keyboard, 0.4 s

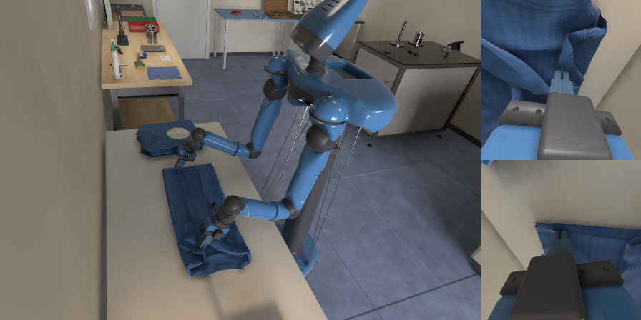R -231 1036 1271, -47 87 -16, 82 50 28, 3. L -50 1024 785, -48 86 -16, -82 -50 -28, 3. Base. Camera 1061, 6 60 80, 99 -10 0

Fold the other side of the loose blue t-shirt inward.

R> d1 f3 x3 L> f4 x3
